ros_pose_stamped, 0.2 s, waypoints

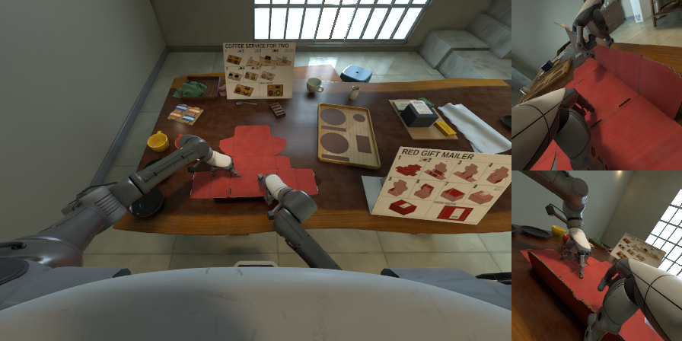R 460 -26 74, 19 28 -94, 90 35 28, 29, tips 14 18 122, 17 80 123, 7 47 80, -11 44 71. L 569 141 14, 1 0 -100, -1 100 0, 72, tips 9 9 133, 16 -112 134, 7 -47 80, -11 -44 72. Base. Head 0 57. Camera 121 0 757, 54 0 -84, 0 -100 0
right_pose: {position: {x: 0.4598, y: -0.0265, z: 0.0740}, orientation: {x: 0.546, y: 0.820, z: 0.170, w: 0.002}}
right_gripper: {position: 0.0290}
right_thumb: {thumb_x: 0.0144, thumb_y: 0.0183, thumb_z: 0.1222}
right_index: {index_x: 0.0167, index_y: 0.0803, index_z: 0.1233}
right_middle: {middle_x: 0.0069, middle_y: 0.0467, middle_z: 0.0798}
right_ring: {ring_x: -0.0107, ring_y: 0.0439, ring_z: 0.0711}
left_pose: {position: {x: 0.5693, y: 0.1406, z: 0.0142}, orientation: {x: -0.007, y: 1.000, z: 0.001, w: 0.003}}
left_gripper: {position: 0.0723}
left_thumb: {thumb_x: 0.0090, thumb_y: 0.0087, thumb_z: 0.1326}
left_index: {index_x: 0.0163, index_y: -0.1122, index_z: 0.1343}
left_middle: {middle_x: 0.0066, middle_y: -0.0475, middle_z: 0.0802}
left_ring: {ring_x: -0.0106, ring_y: -0.0436, ring_z: 0.0718}
base: {forward: 0.0000, left: 0.0000, turn_left: 0.000}
head: {pan: 0.000, tilt: 0.998}

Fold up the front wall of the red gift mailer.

right_pose: {position: {x: 0.4887, y: -0.0271, z: 0.0760}, orientation: {x: 0.542, y: 0.827, z: 0.148, w: 0.015}}
right_gripper: {position: 0.0246}
right_thumb: {thumb_x: 0.0153, thumb_y: 0.0230, thumb_z: 0.1216}
right_index: {index_x: 0.0161, index_y: 0.0799, index_z: 0.1234}
right_middle: {middle_x: 0.0061, middle_y: 0.0467, middle_z: 0.0799}
right_ring: {ring_x: -0.0107, ring_y: 0.0441, ring_z: 0.0712}
left_pose: {position: {x: 0.5662, y: 0.1419, z: 0.0055}, orientation: {x: -0.002, y: 1.000, z: 0.002, w: -0.002}}
left_gripper: {position: 0.0685}
left_thumb: {thumb_x: 0.0095, thumb_y: 0.0056, thumb_z: 0.1337}
left_index: {index_x: 0.0195, index_y: -0.1098, index_z: 0.1357}
left_middle: {middle_x: 0.0065, middle_y: -0.0474, middle_z: 0.0801}
left_ring: {ring_x: -0.0107, ring_y: -0.0436, ring_z: 0.0716}
base: {forward: 0.0001, left: 0.0000, turn_left: 0.000}
head: {pan: 0.002, tilt: 0.997}
